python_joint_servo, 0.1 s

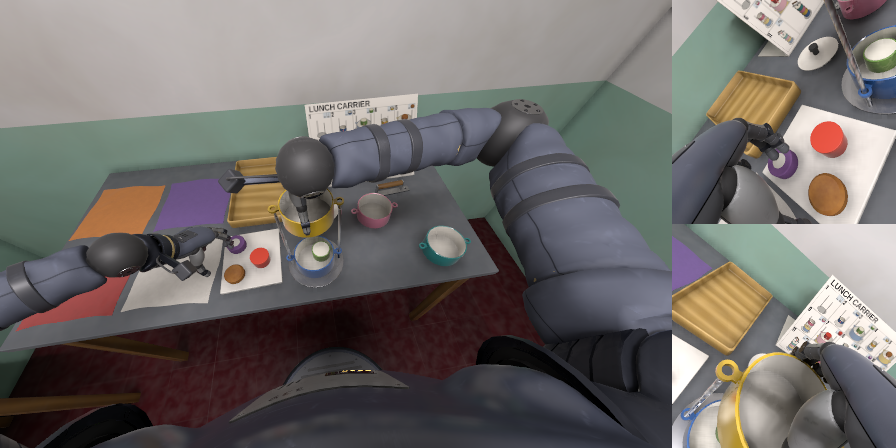R joints 90 19 -88 121 54 -98 98, 451 10 276, 1 0 -100, 100 1 1, 96, tips 15 -20 118, 22 113 120, 4 112 123, -12 108 121, -28 105 102. L joints 65 77 -90 128 48 -42 37, 433 254 133, 0 0 -100, -88 47 0, 72, tips 15 -4 125, 23 -90 125, 6 -91 125, -10 -40 66, -21 -39 60. Torso joints 736. Base. Head -9 54. Camera 122 -11 657, 58 -9 -81, -15 -99 0
right.servo_j([1.575, 0.332, -1.528, 2.106, 0.950, -1.717, 1.709])
right.gripper.move(0.096)
right.move_thumb(0.015, -0.020, 0.118)
right.move_index(0.022, 0.113, 0.120)
right.move_middle(0.004, 0.112, 0.123)
right.move_ring(-0.012, 0.108, 0.121)
right.move_little(-0.028, 0.105, 0.102)
left.servo_j([1.134, 1.348, -1.569, 2.226, 0.842, -0.735, 0.643])
left.gripper.move(0.072)
left.move_thumb(0.015, -0.004, 0.125)
left.move_index(0.023, -0.090, 0.125)
left.move_middle(0.006, -0.091, 0.125)
left.move_ring(-0.010, -0.040, 0.066)
left.move_little(-0.021, -0.039, 0.060)
torso.move(0.736)
base.move(0.000, 0.000, 0.000)
head.move(-0.150, 0.950)

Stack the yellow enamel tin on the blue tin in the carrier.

right.servo_j([1.576, 0.331, -1.527, 2.106, 0.951, -1.718, 1.709])
right.move_thumb(0.013, -0.011, 0.121)
right.move_index(0.020, 0.100, 0.125)
right.move_middle(0.005, 0.103, 0.124)
right.move_ring(-0.012, 0.101, 0.123)
left.servo_j([1.134, 1.349, -1.569, 2.226, 0.842, -0.734, 0.643])
left.gripper.move(0.071)
head.move(-0.150, 0.947)
